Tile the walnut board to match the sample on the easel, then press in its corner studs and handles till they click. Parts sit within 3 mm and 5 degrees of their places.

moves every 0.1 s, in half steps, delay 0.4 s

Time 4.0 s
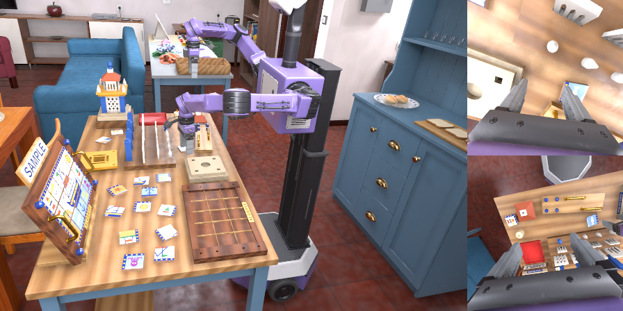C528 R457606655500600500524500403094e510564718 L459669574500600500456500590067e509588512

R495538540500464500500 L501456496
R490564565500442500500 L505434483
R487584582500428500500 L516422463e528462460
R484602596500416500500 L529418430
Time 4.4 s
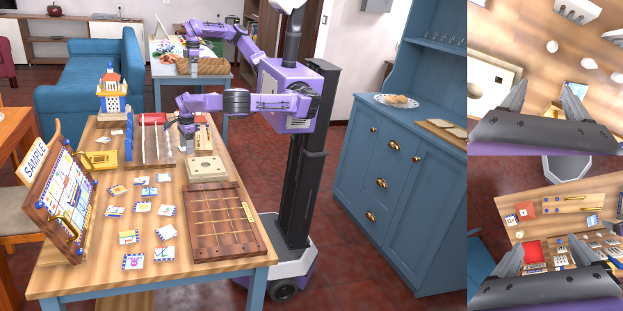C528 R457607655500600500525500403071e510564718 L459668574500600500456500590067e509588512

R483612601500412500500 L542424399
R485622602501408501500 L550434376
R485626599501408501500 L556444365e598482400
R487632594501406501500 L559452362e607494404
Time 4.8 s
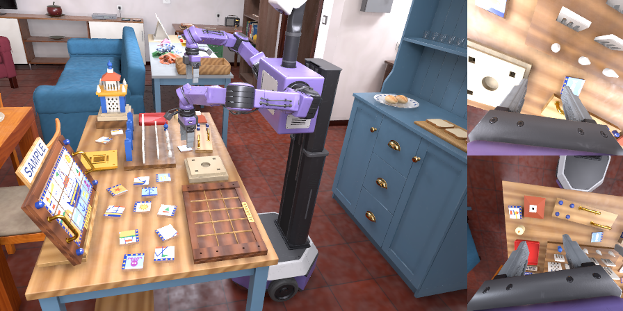C528 R455618666500600499557499418067e512575724 L460657570500600500456500590067e511582509

R486636586501408501500 L559460362e609508414
R488634572501412501500 L559464359
R490624557501418501500 L557468358
R495604537501430501500 L559472356
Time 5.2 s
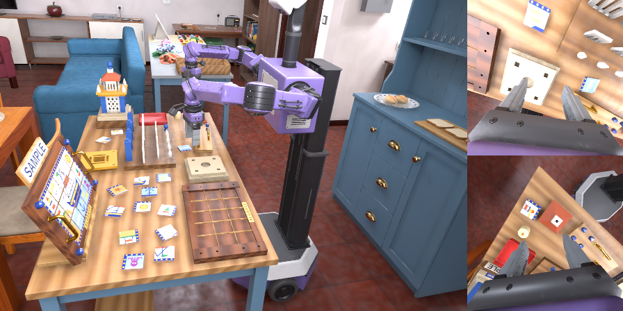C528 R452637682500600499589499454067e520593730 L468647552499600500456500590067e525576493

R496584521501444501500 L560474358
R497552509500466503500 L561478356
L561480356
L560482355
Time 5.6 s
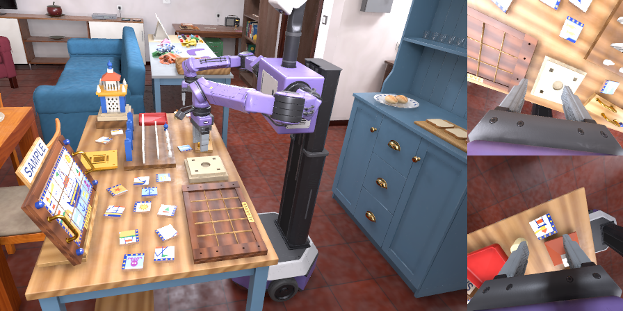C528 R450663696501600499599499512067e525601732 L479639525499600500456499590067e546578478

R500500500501500501500 L560484358
L557488366
L550492376
L541498398
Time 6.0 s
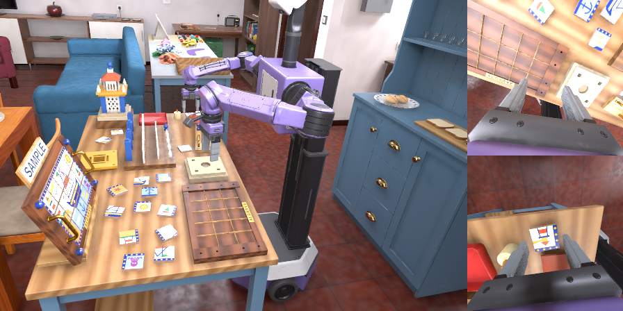C528 R449671698500600499595500531067e525601732 L490635500499600500456499590067e567584471

L531504422
L521506453
hold
L503500494
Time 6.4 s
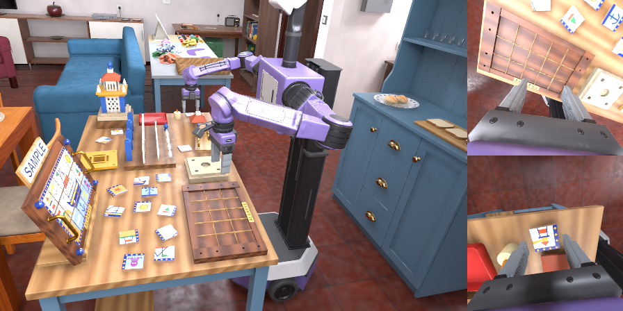C528 R449671698500600500595500531067e525601732 L499632477499600501456499590067e581591470

hold
hold
hold
R500510500
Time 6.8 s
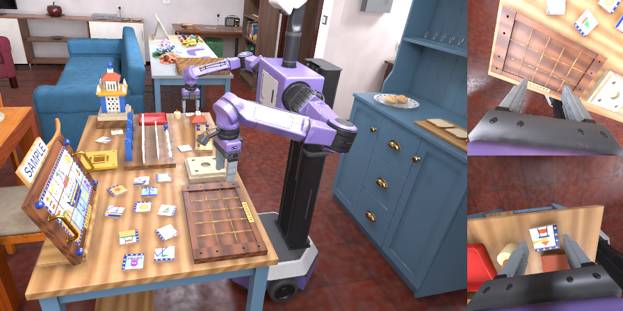C528 R449671698500600500595500531067e525601732 L503633469500600500456500590067e585594471

R500520503
R500528503
R500528503 L500500500
R500520500
hold
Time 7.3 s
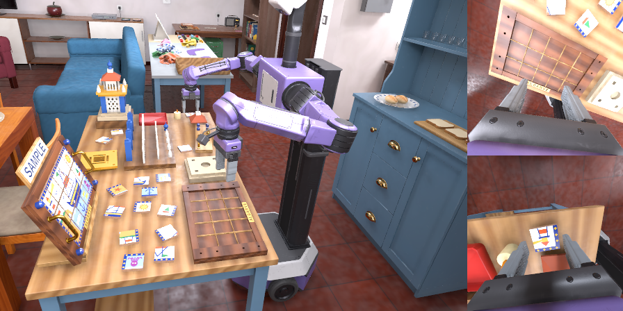C528 R449672698500600500595500531067e525601732 L503633469500600500456500590067e585594471

hold
hold
R500500500500500500460
R500500500500500500460
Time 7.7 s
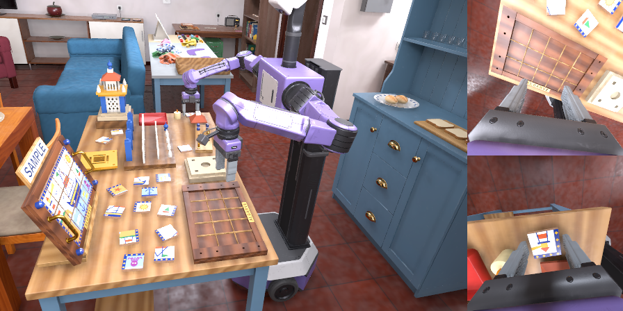C528 R449677698500600500595500531067e523600732 L503633469500600500456500590067e585594471

R500500500500500500460
R501500501500500500490
R501494501500500500490
R500470500500500500490
R499442499
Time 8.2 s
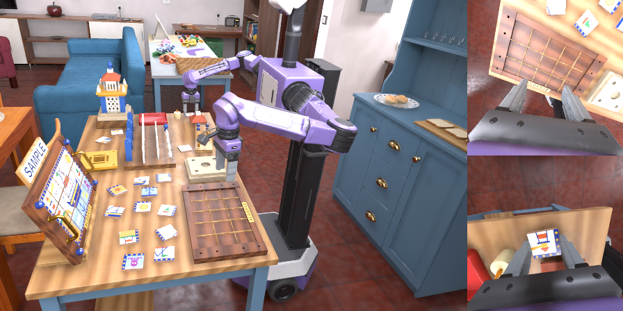C528 R449677698500600500595500531055e523600732 L503633469500600500456500590067e585594471

R500420500
R500416494500502500500
R495424468499514499500
R489438434499530499500
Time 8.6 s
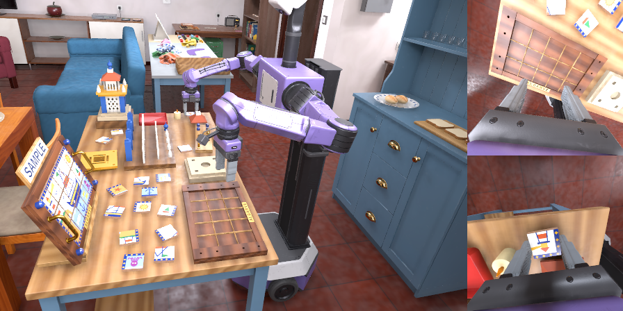C528 R449674698500600500595500531055e524600732 L503633469500600500456500590067e585594471

R483454391500550500500
R481466362501564499500
R481476345500572500500
R479480338499578499500
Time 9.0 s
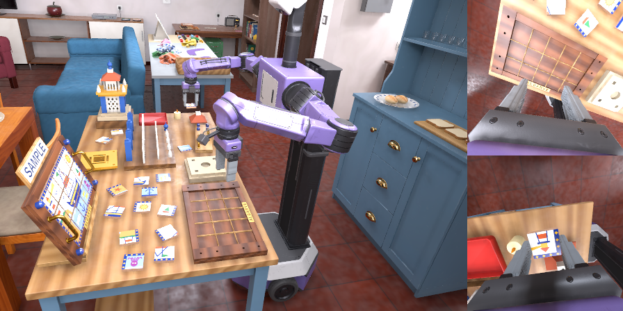C528 R449660695500600499596500527055e525601732 L503633470500600500456500590067e585594471

R479486338497580500500e398406404
R478488336497582500500e404420390
R478492336499580501500e412434378
R478492336499580501500e422442365
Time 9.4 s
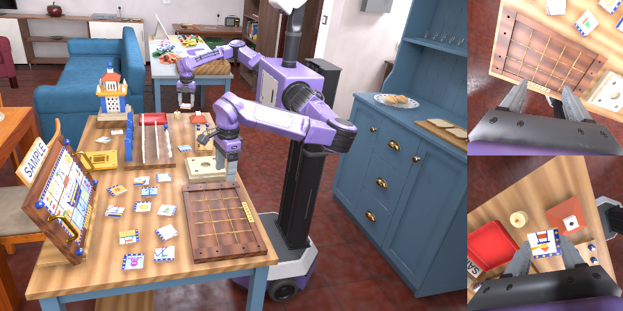C528 R446654672500600501599500489055e511585726 L503633469500600500456500590067e585594471

R476494335499580501500e433452357
R476494335497582503500e444464351
R476496335497582503500e455476348
R478498336497582503500e467488345
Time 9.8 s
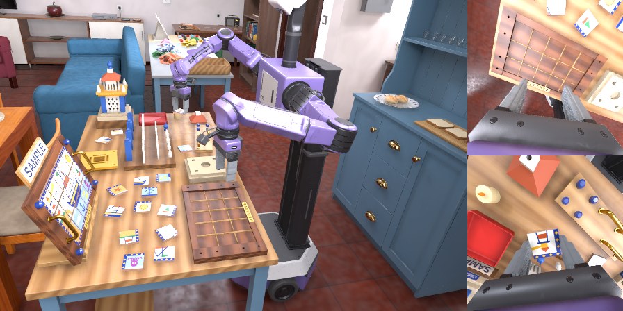C528 R442652644501600501582500443055e494569707 L503633469500600500456500590067e585594471

R478500336499582501500e478502342
R476502338499580501500e488516343
R478502345499576501500e496530352
R480504360497572503500
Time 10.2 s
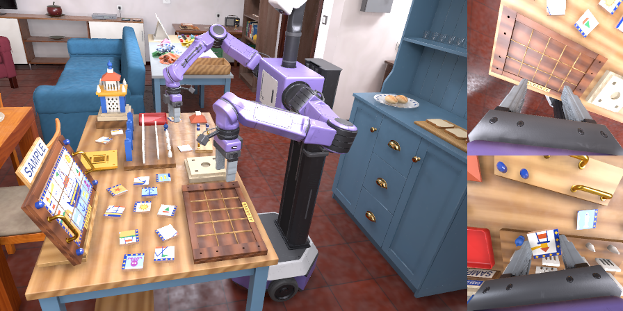C528 R438651615500600501545501411055e483562680 L503633469500600500456500590067e585594471

R484506387497560503500
R487508415497548503500
R491506449499530501500
hold
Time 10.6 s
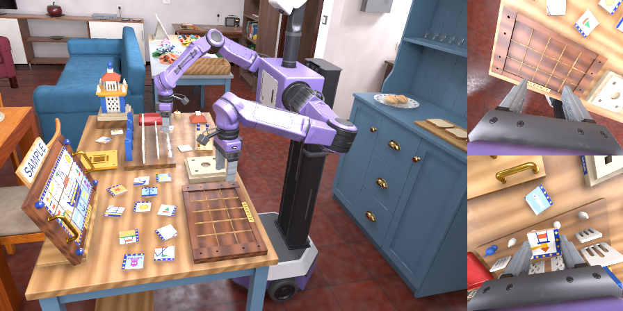C528 R435652587501600501499501400055e480564653 L503633469500600500456500590067e585594471

R497500494
hold
hold
hold
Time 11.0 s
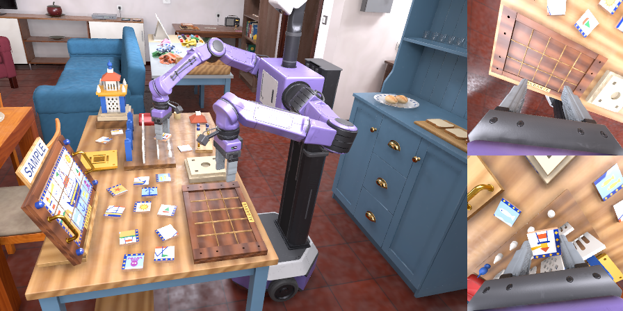C528 R433653573500600501472501404055e482571636 L503633469500600500456500590067e585594471

hold
B500500502
B500500509
B500500519
B500500529
R501498496 L503500497 B500500539
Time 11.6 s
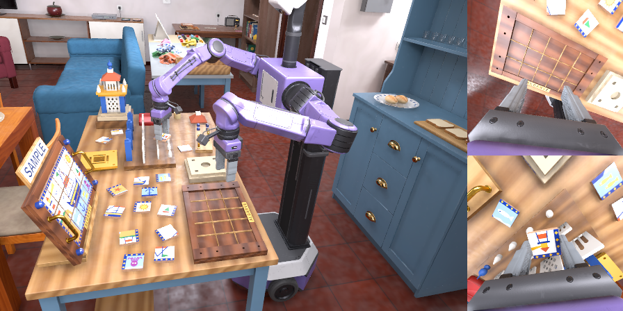C528 R433653573500600500471500404055e482571635 L503633469500600500456500590067e585594471

B500500548
L504500499 B500500556
B500500562
R503500500 B500500569
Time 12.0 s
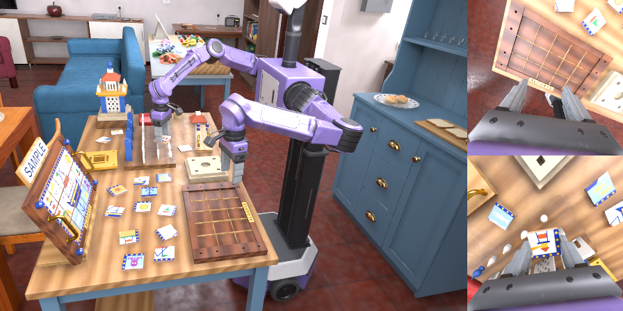C528 R435653566500600500476500403055e481571631 L509633466500600500451500587067e591594471

B500500574
R501500499 B500500579
R501498499 L503500500 B500500582
B500500584
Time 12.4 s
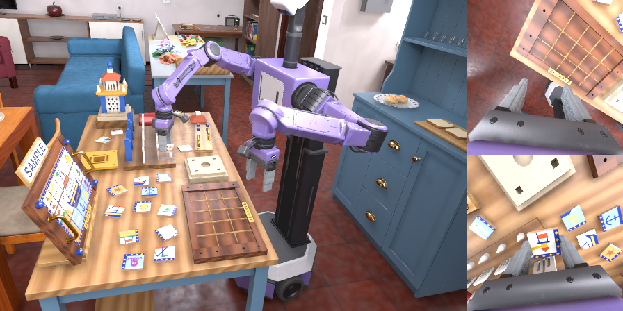C528 R441653548500600500489500401055e478571615 L529633458500600500440500580067e613594475

L501498501500498500500 B500500584
B500500584
B500500583
B500500580
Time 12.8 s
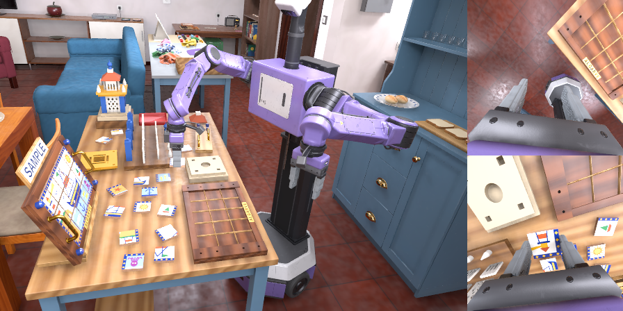C528 R460654516500600500514500401055e479571593 L567633451500600500422500563067e641595487

B500500575
B500500569
R499500501499500499500 L499500501 B500500563
B500500556
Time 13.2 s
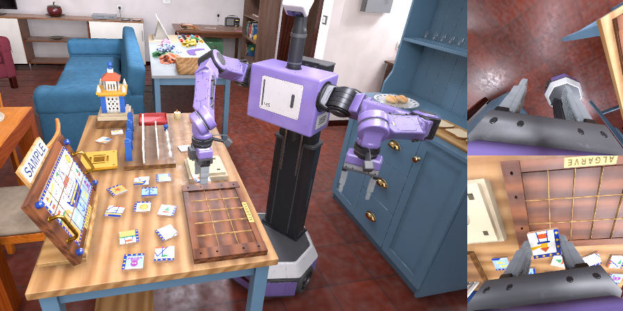C528 R486653490500600500537500407055e485571570 L605633453500600500409500542067e668595506

L497500500 B500500548
B500500539
R496500501 L497500500500502500500 B500500529
B500500520
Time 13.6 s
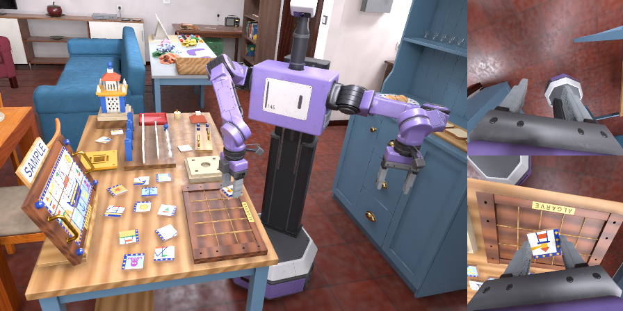C528 R512653474500600500555500417055e495571552 L636633462500600500402500522067e687595527

L497498500 B500500510
R496498501 L496498499 B504500499
B514500486
B527499473
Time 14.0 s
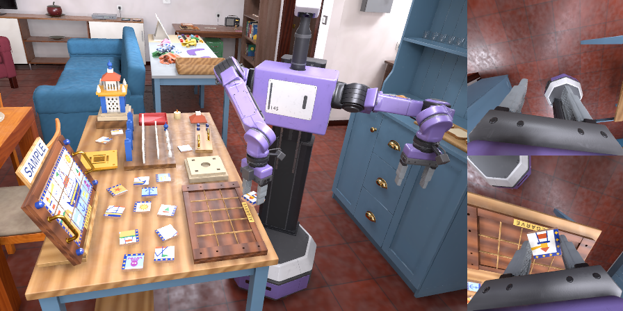C528 R528653467500600500565500424055e502571543 L653633470500600500401500511067e696594540

B539499461
R491506492 L493504490 B550498452
L493502493 B558497445
B563496439
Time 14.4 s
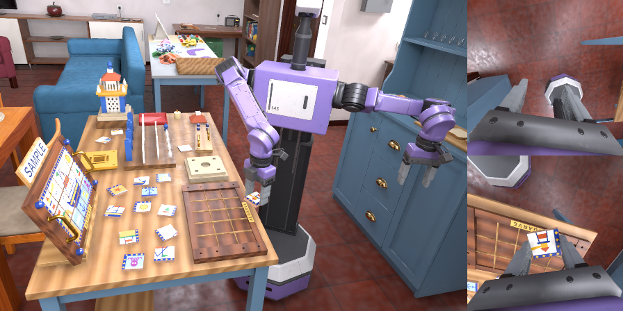C528 R528653466500600499565500424055e501571540 L653633469500600500401500511067e695594539

R496502501 B566496438
B567496439
R499500501 B564497441
B559497444
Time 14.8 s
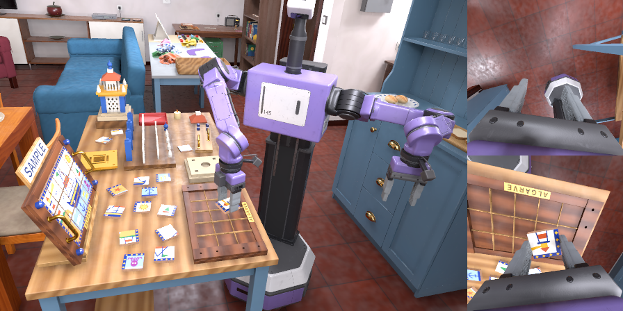C528 R502653455500600500555500416055e485571533 L626633441500600500403500524067e678594505

B551497451
B541498460
L503496506 B530499473
B517499486
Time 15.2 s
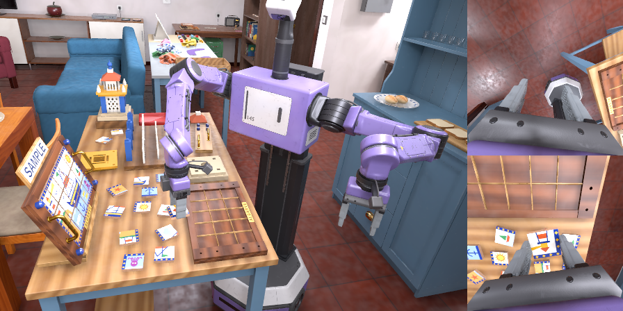C528 R469654447500600500541500409055e463571525 L589633413500600500408500539067e647594463

R510494501 L510498504
hold
hold
hold
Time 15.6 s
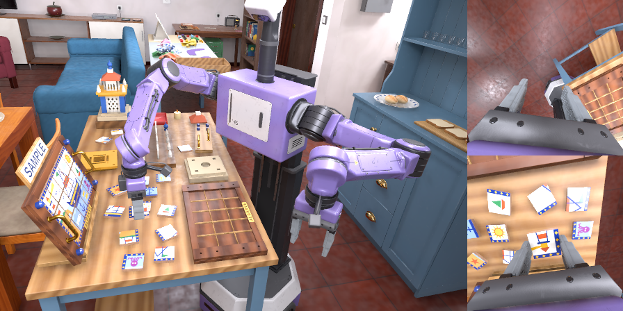C528 R438654444501600500527500404055e447571523 L553633393501600500414500552067e622594439

hold
R496502499
hold
hold
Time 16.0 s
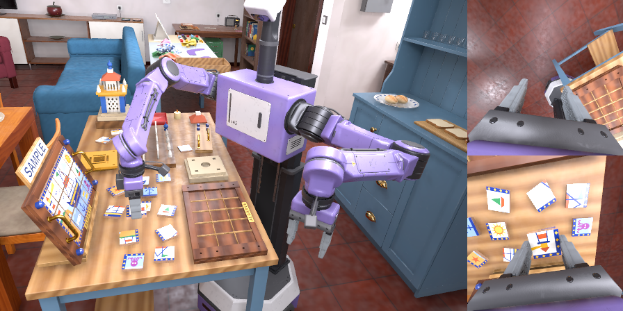C528 R439653443500600500527500404055e446571522 L553633393500600500415500552067e621594438

hold
hold
R523504497
R549506495
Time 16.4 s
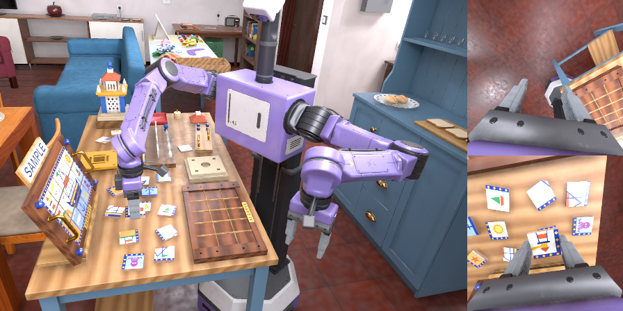C528 R438653443500600500527500404055e446571523 L552633393500600500415500552067e621594438

R583510492
R606512489
R624518487
R636520484e556498471
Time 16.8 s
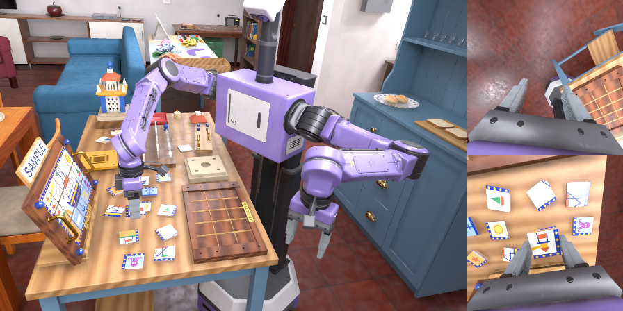C528 R438654443500600500527500404055e446571522 L552633393500600500415500552067e621594438

R640524485e548512471
R640526485e535532473
R630530487e525548471
R616532487e521558473
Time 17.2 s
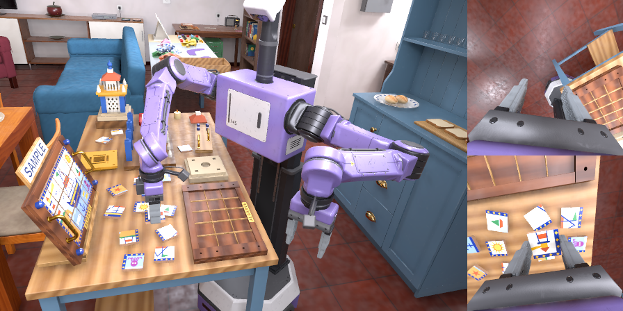C528 R455656441500600500527500404055e453569519 L552633393500600500415500552067e621594438

R589534489e517556477
R564536492e514550483
R534526497e507532490
R514514500
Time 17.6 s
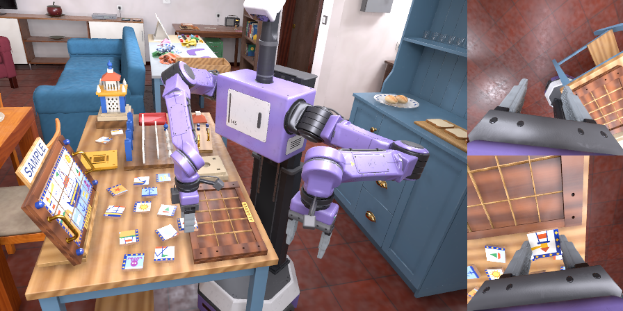C528 R480661439500600500527500404055e461573514 L552633393500600500415500552067e621594438

hold
hold
hold
R497512500500504500500e496514499
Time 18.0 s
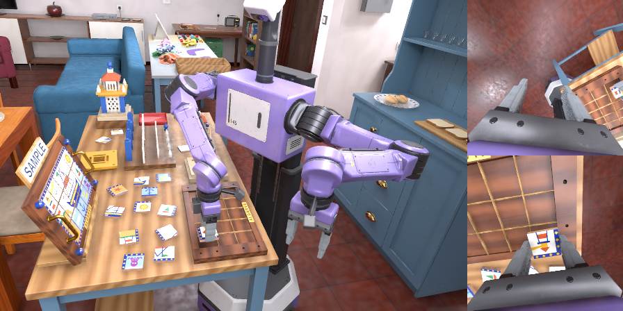C528 R493666437500600500527500404055e464582511 L552633393500600500415500552067e621594438

R494524500501508499500e491530497
R494532500
R496530499500504500500
R500522500
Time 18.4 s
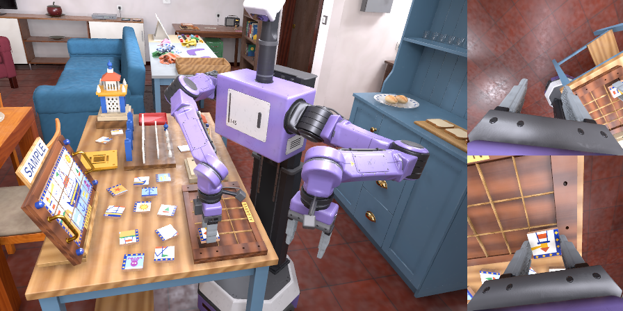C528 R493667437500600500527500404055e464582511 L552633393500600500415500552067e621594438

hold
hold
hold
hold
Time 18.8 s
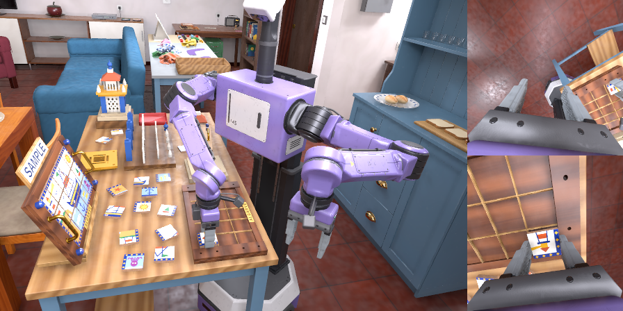C528 R492672437501600500523500403055e463587510 L552633393500600500415500552067e621594438

R499500499500500500512
hold
hold
hold
hold
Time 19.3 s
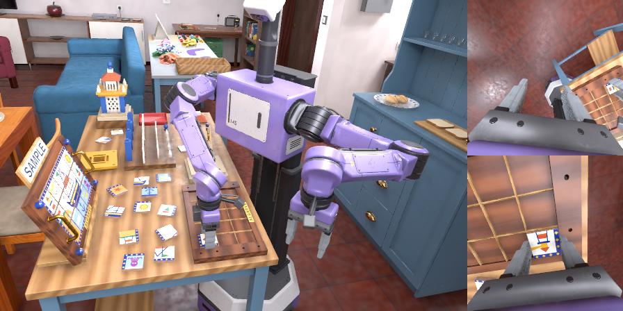C528 R492673437500600500523500403055e463587510 L552633393500600500415500552067e621594438

hold
R499480501 L476506510500494500500
R497456503 L451514519500488500500
R486430514e475450517 L417522531500482500500
R472416532e457436530 L396528538500478500500
R447412560e429424551 L376532547500476500500
R426416585e412416573 L364538552500472500500
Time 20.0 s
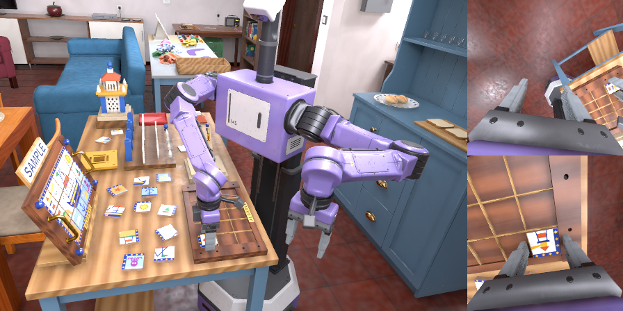C528 R492672437500600500523500403067e463587510 L551633393500600500414500552067e621594437

R410424605e401420593 L358540554500472500500
R401436613e405430606 L357542553499472501500
R398446616e411444614 L357544553499472501500
R399452619e420454623 L358546552500472503500
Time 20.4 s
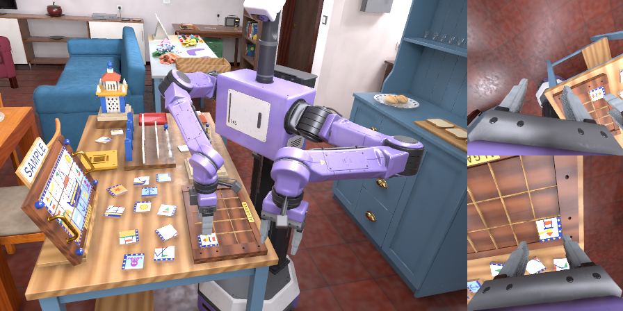C528 R488659442500600499523499403067e456576515 L535638399500600500409500541067e611587431

R397458620e427466630 L359550553500470503500
R396462622e436478635 L359552553500470503500
R396466622e444490641 L359556553499470501500
R396470622e453500644 L364560552499472501500
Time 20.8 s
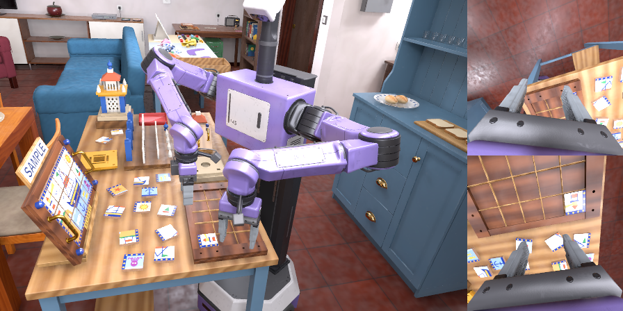C528 R472647460500600499523499403067e439563533 L510645408501600500403501525067e591580424

R394474623e463510648 L376564547499474501500
R394476623e473522649 L393566541500476503500
R394478623e484534646 L421566529500478503500
R396480622e494546642 L448560519499482504500
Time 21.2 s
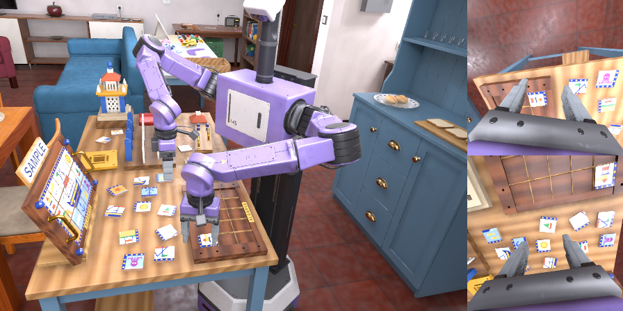C528 R453640481500600499523499403067e427558556 L485655416501600500400501507067e566578423

R401484613e501554629 L473540507
R412488605e507556610 L490520502
R428496586e510550585
R444502566e509542562 L501500499500500500500
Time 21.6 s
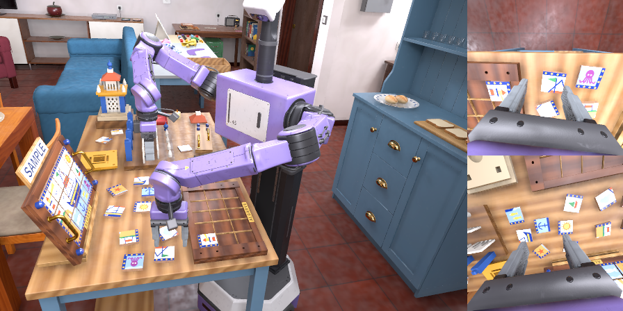C528 R435635502501600499523499403067e421562583 L466666424501600501400501492067e545584427

R467504540
R483504520
hold
hold
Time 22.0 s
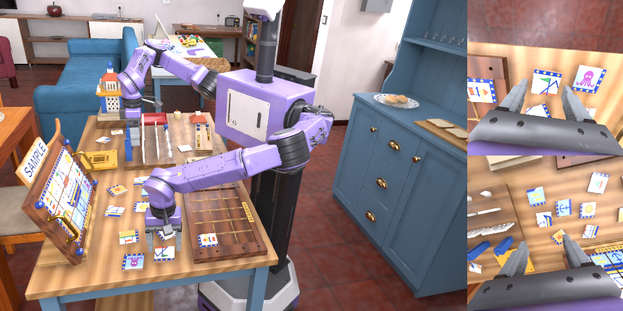C528 R420633518501600499523498403067e421571604 L462671425500600500401500487067e541587429

hold
R500500500 L499510499
L499522499
L499530499
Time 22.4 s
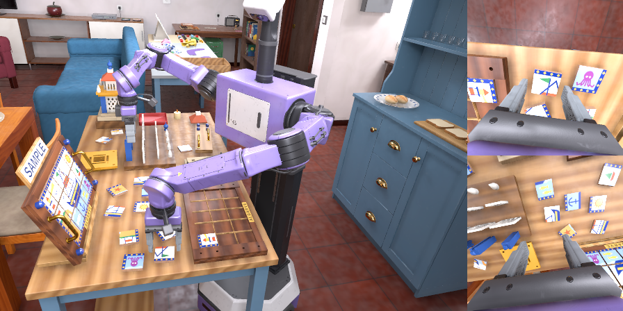C528 R414633525501600500523499403067e422575609 L462671425500600500401500487067e541587429

L499530499
L499520499
hold
hold
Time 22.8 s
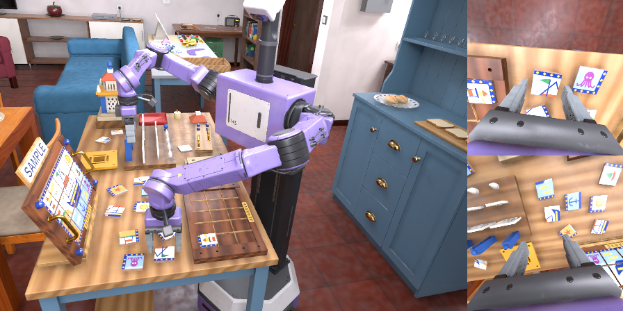C528 R414633525500600500523500403067e422575609 L462673425500600500401500487067e540587429

hold
L503500500500500500460
L503500500500500500460
L500500500500500500460
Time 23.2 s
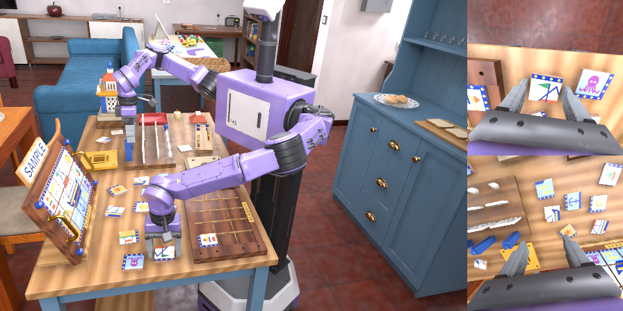C528 R414633525500600500523500403067e422575609 L462677424500600500401500487067e539589429

L500500500500500500490
L500496500500500500490
L500484500500500500490
L501468501500504500500
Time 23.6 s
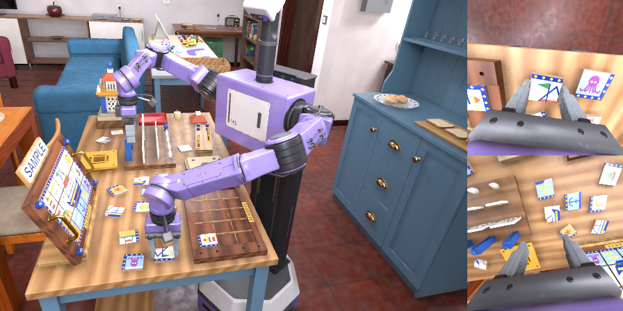C528 R414633525500600500523500403067e422575609 L462677424500600500401500487055e540589429

L509454514500518500500e518480493
L517448531500538500500e527476490
L531454558500562500500e539478485
L542462574500578500500
L549474590501590499500
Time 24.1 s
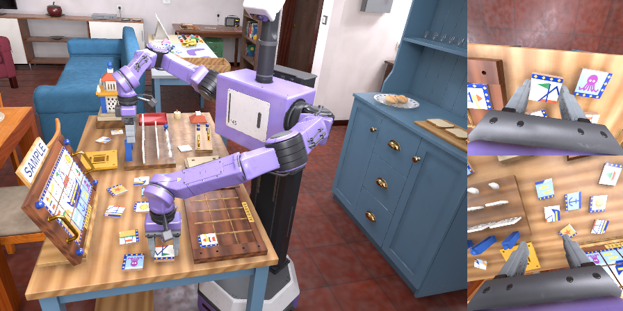C528 R414633525501600500523500403067e422575609 L462675425500600500401500488055e540588429

L552480593501596499500
L554488597501600499500e531502488
L554492597500600500500e527508490
L554498597500594500500e520512491
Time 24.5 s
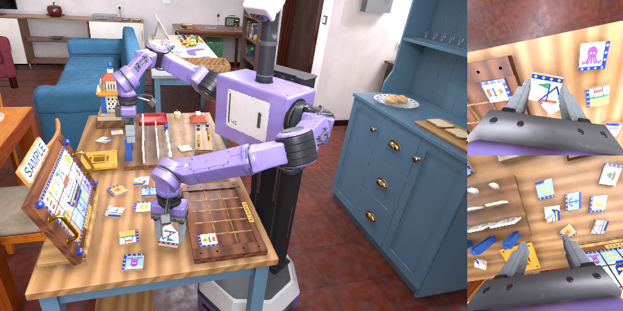C528 R414633525501600500523500403067e422575609 L467667433500600500402500519055e546584427

L554502594501588499500e510508496
L547508584501574499500e503512497
L538516567501558499500
L523520542501536499500
